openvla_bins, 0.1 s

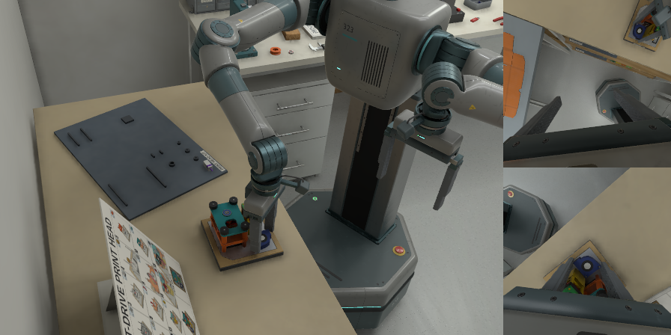R 27 170 1334, -3 76 65, -45 57 -68, 67. L 342 43 1178, -4 75 66, -74 -46 49, 128. Base. Camera 1043, 4 -75 -66

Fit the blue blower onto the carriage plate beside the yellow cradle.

128 128 128 128 128 128 121 128 128 128 128 128 128 255 128 128 128
